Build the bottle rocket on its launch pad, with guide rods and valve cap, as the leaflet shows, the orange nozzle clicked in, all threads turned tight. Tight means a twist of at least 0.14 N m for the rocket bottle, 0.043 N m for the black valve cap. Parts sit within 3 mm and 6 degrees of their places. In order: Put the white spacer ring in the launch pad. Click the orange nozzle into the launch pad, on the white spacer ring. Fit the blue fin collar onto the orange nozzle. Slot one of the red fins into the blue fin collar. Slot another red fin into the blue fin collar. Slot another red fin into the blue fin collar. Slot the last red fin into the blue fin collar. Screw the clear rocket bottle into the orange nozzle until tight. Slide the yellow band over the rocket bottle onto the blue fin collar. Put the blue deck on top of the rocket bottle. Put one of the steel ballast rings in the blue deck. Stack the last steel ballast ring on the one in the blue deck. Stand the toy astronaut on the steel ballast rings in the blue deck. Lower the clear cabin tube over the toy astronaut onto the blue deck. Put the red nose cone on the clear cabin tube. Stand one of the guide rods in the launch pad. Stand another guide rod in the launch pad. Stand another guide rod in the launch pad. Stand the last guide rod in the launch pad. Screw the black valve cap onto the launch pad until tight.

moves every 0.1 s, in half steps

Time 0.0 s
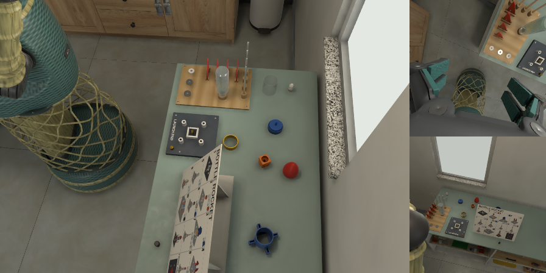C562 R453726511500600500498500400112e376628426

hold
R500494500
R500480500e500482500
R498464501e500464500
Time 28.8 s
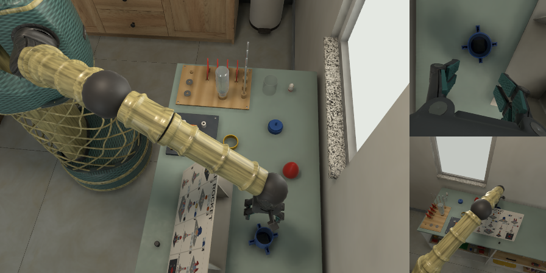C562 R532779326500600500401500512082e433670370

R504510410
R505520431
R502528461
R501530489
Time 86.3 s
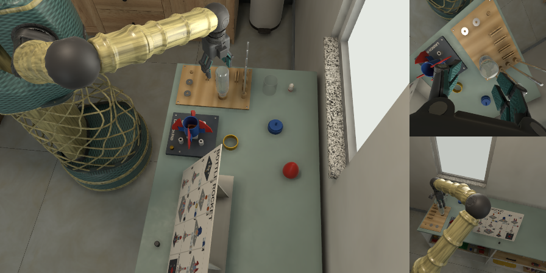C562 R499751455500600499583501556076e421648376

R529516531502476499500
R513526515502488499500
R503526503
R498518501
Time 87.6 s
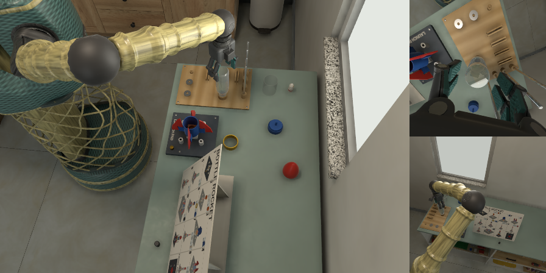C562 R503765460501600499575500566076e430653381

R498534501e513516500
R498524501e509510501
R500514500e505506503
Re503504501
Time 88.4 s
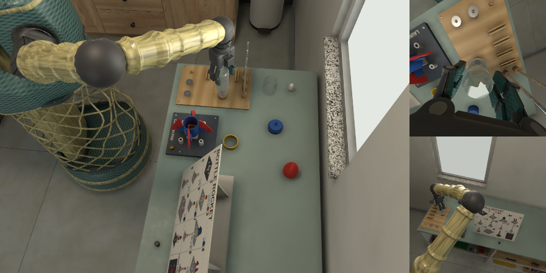C562 R503771460501600500575500566049e432655381

hold
hold
hold
R501486502
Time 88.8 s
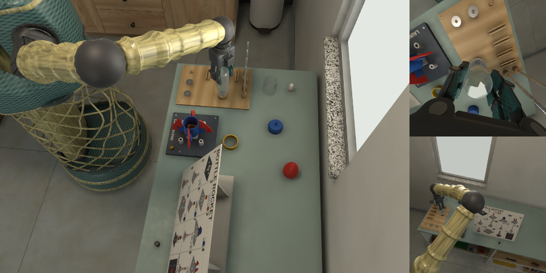C562 R503771460501600500575500566047e432655381

R500470500
R498460501
R494456496500498500500
R488452483498488501500
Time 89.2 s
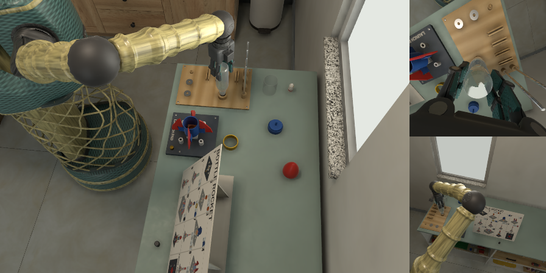C562 R503763459501600500575500566047e428652380

R479450467500478500500e462500454
R468452454500470500500e454510437
R463456445500464500500
R461462445498462501500
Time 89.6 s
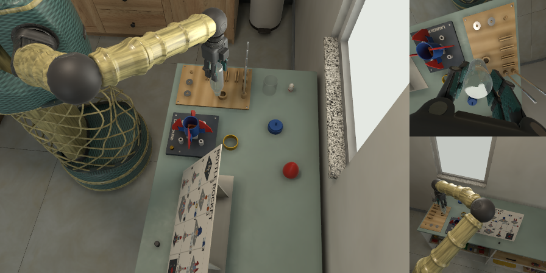C562 R496752450502600500559499581047e418653367

R462462447499462503500
R461460445499462503500
R462460443498464501490
R462460443498464501500
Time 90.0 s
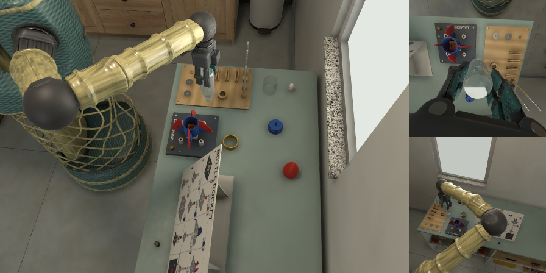C562 R488744438501600500534500594046e406658354

R463460445498462501500e445536442
R461462445499462503500e448542443
R460462443499462503500e451546447
R463464445498462501500e459568444
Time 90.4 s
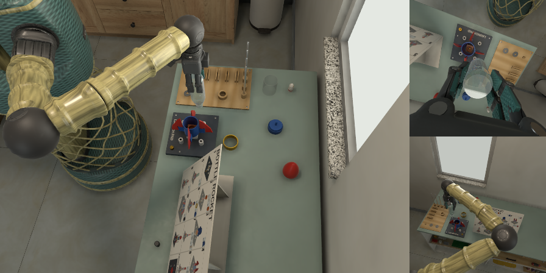C562 R480735425501600500506500600046e393667341

R464470447498464501500e467590444
R470494453498470501500e476590453
R476520464499476503500e483570466
R486538482499486503500
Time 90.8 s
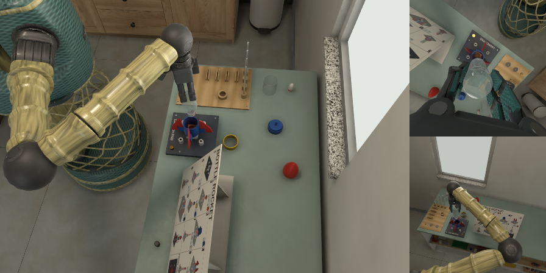C562 R474733416502600500485500599046e387685330

R494544496498494501500
R498540501
R498532501
R498522501
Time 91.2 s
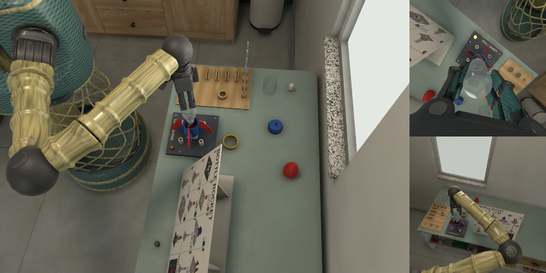C562 R472743414501600499480501598046e387689329

R501512502
R501504502
hold
hold
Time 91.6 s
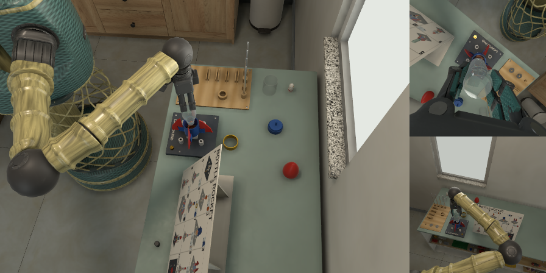C562 R472744414501600499480501598046e387690328

hold
hold
R499508504
R498520507503500501500
R497534505
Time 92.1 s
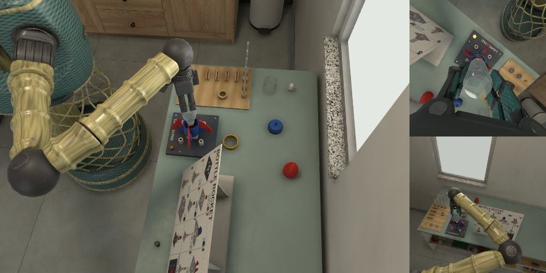C562 R472746414500600500480500598046e387690328

R499544503
R499542503
R499534503
R499524503
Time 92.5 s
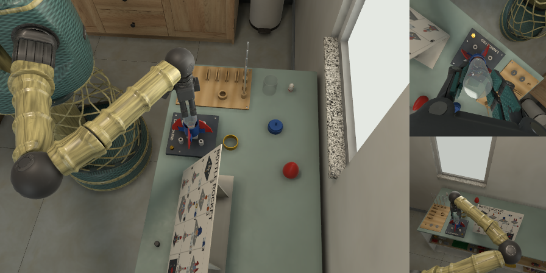C562 R472755415500600500480500598046e388693328

R498516501
R498514501
R500514500
R501512502
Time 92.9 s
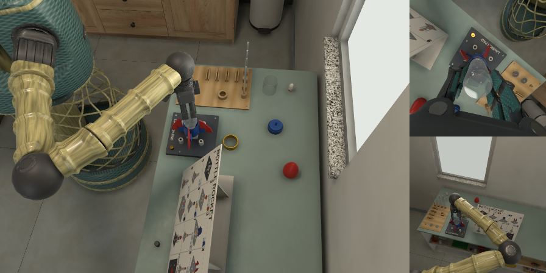C562 R472759415500600500480500598046e388694328

R501508502
hold
hold
R499500503500524500500
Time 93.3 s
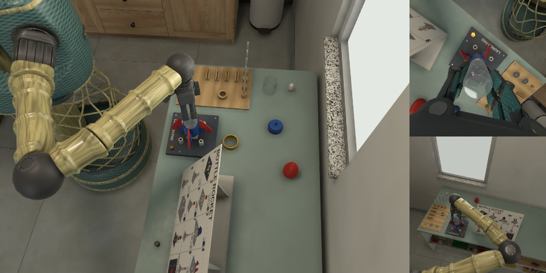C562 R472760414500600500480500598046e388694328

R499500503500552500500e500502500
R501500502500576500500
R500500500500594500500
R498500501498602501500e501492502
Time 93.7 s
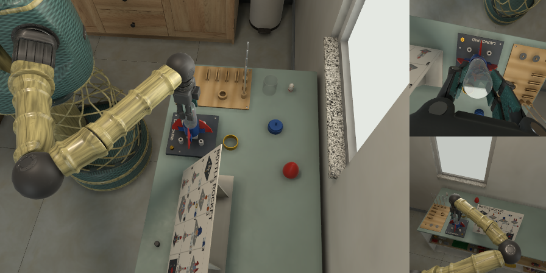C562 R472760415500600500534500594046e388693328

R499500503498602501500
R499500503499602503500
R501500502499602503500
R498500501499602503500e501488504
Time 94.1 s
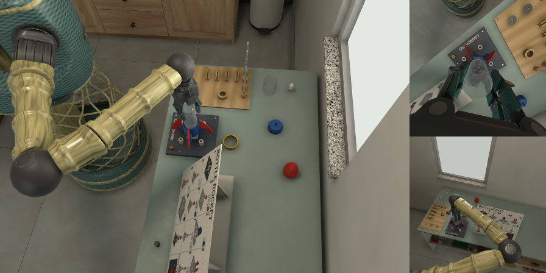C562 R472760415500600500590500543046e388690329

R498500501499602503500
R498500501499602503500e504490505
R499500503499602504500
R499500503499604504500
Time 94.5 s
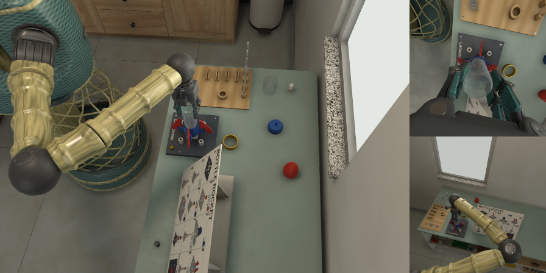C562 R472760415500600500595500467046e388688329

R499500503499602504500e501486504
R497500503501602504500
R497500503501602504500
R499500503501604504500e499484504
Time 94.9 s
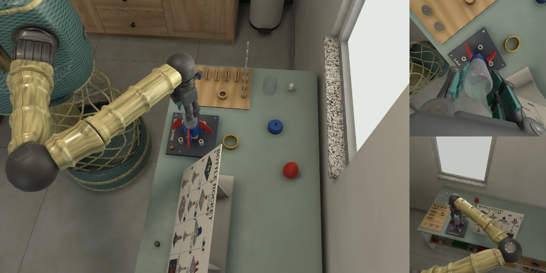C562 R472761414500600500545499410046e388685330

R499500503501604504500
R499500503503602503500
R499500503503602501500e494488502
R499502504503602501500
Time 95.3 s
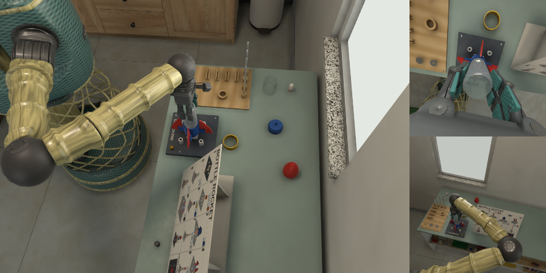C562 R472761414500600500468500405046e388681332

R499502504503602501500e494486502
R499502503503602501500
R499502503502602499500e496482508
R501502502500602500500e496480508
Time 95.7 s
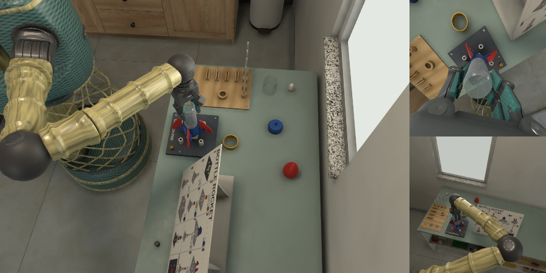C562 R472761415500600501411500455046e387676334

R501502502500602500500
R501502502500602500500e498470513
R501502502500588500500
R500502500501566502500e499476511
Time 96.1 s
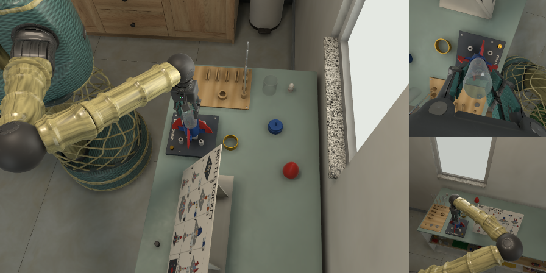C562 R472761415501600501404501527046e386669336

R498500501499540503500
hold
hold
R498500501501500502516
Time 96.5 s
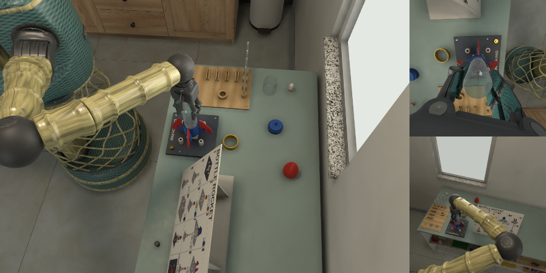C562 R472761415501600500410501543046e386667337

hold
R501500502
hold
hold
